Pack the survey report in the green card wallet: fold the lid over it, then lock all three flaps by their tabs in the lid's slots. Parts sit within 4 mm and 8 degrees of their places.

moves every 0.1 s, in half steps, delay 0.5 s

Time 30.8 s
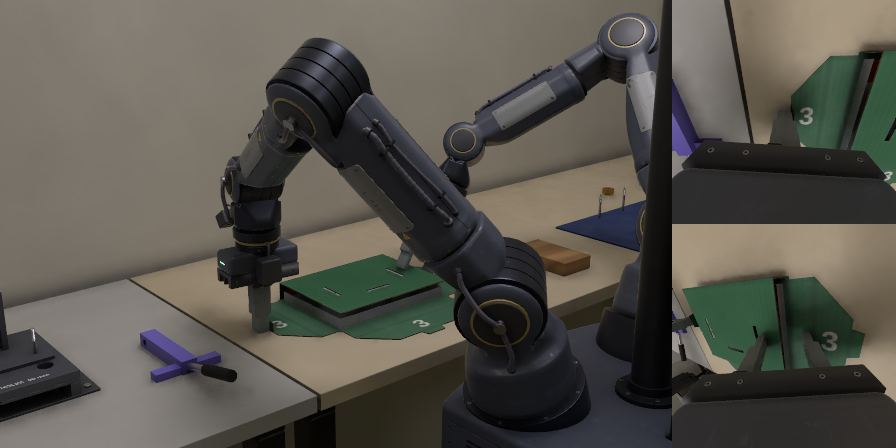C517 R534631609461587470569549554052e624541631 L473635562500600500585500553000e499536500

L506494500527500519500
L504494502527500519500
L504494502527498519500
L505494503526494518500
L505494503521482509500
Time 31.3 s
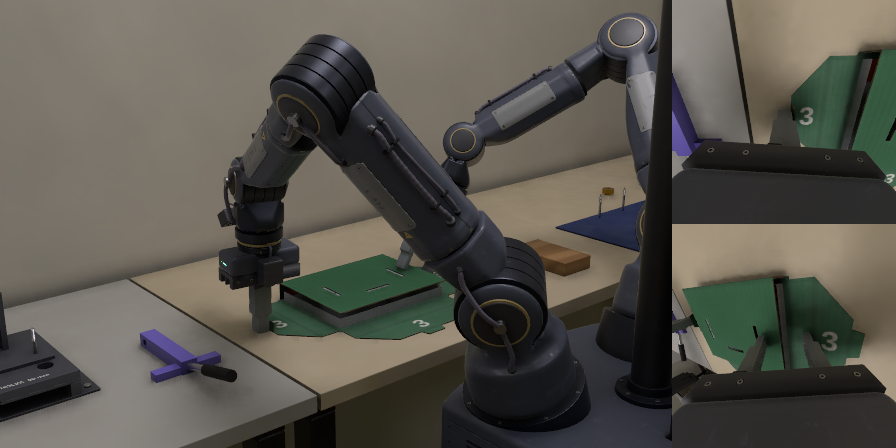C517 R534631609461587470569549554052e624541631 L473635562494600507584502554000e503534498

L505494503512474495500
L505488503494480490500
L507480505477490488500
L511470509467496492500
L514466514462498496500
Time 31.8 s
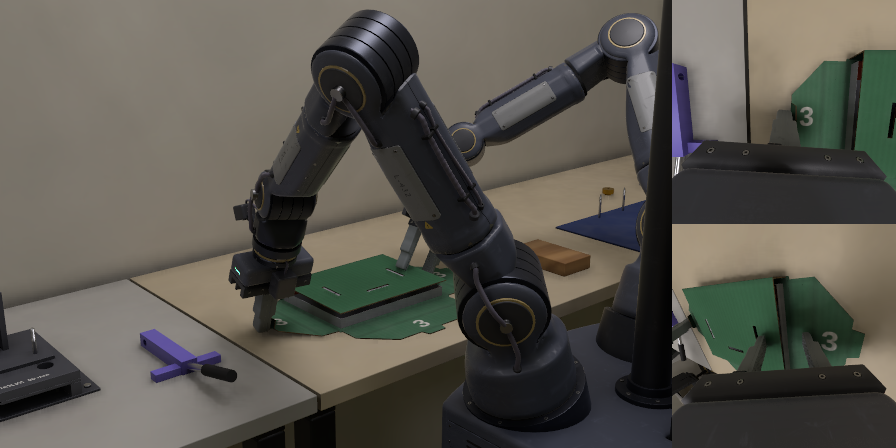C517 R534631609461587470568549554052e624541631 L474634562478593527580502559000e513528493

L521464519462500501500e463516540
L527466522461502504500
L531470524467504507500
L533474527473504512500
L535476528485502510500
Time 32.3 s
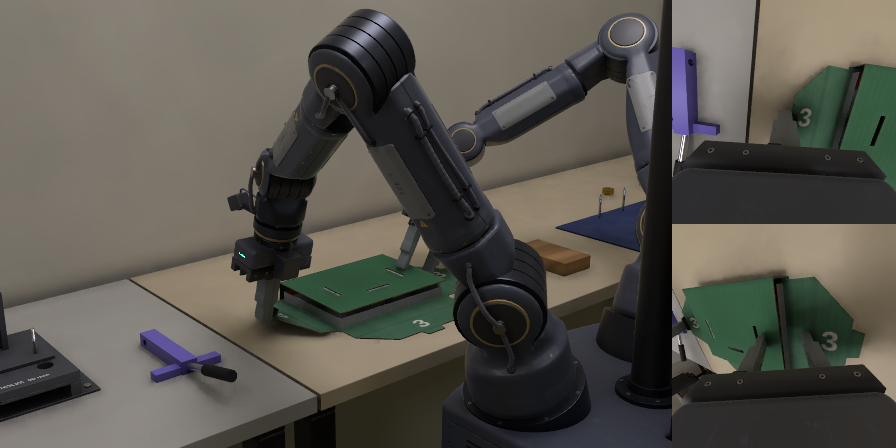C517 R534631610461587470569549554052e624541631 L475629563482598506574510566000e509529498

L536478530497502503500
L540484532509500489500
L540494532517500480500
L540504532522500473500
L537510529524500472500
